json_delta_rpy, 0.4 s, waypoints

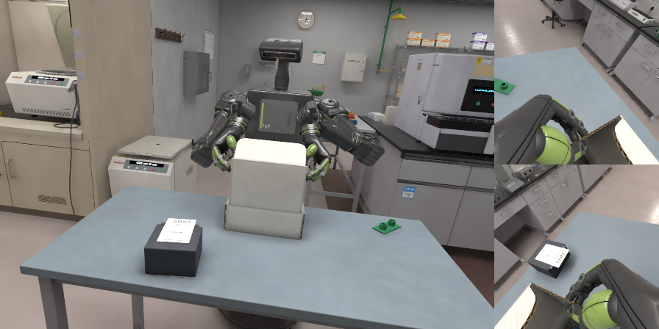R 588 -118 1038, 62 44 -65, 34 -90 -29, 0, tips 15 39 124, 24 53 124, 6 54 124, -10 43 56, -22 42 51. L 588 112 1036, 62 -44 -65, -33 -90 29, 0, tips 15 -38 123, 24 -53 125, 7 -54 124, -10 -43 56, -22 -42 51. Base. Camera 1467 27 1342, -94 -10 -31, -13 99 7

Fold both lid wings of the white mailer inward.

{"right": {"position": {"x": -18.4, "y": 7.2, "z": -15.6}, "rotation": {"roll": 7.7, "pitch": -5.6, "yaw": -0.3}, "thumb": {"thumb_x": 1.9, "thumb_y": 14.8, "thumb_z": -5.4}, "index": {"index_x": -1.0, "index_y": -2.1, "index_z": -0.4}, "middle": {"middle_x": -0.6, "middle_y": -6.6, "middle_z": -2.7}, "ring": {"ring_x": -0.1, "ring_y": 0.3, "ring_z": -0.2}, "little": {"little_x": 0.6, "little_y": -0.9, "little_z": 0.7}}, "left": {"position": {"x": -18.8, "y": -8.3, "z": -15.4}, "rotation": {"roll": -7.1, "pitch": -5.9, "yaw": 0.2}, "thumb": {"thumb_x": 0.1, "thumb_y": -14.1, "thumb_z": -4.9}, "index": {"index_x": -1.4, "index_y": 5.6, "index_z": -2.0}, "middle": {"middle_x": -0.8, "middle_y": 4.7, "middle_z": -1.7}, "ring": {"ring_x": -0.1, "ring_y": -0.2, "ring_z": 0.0}, "little": {"little_x": 0.3, "little_y": 0.0, "little_z": -0.1}}}
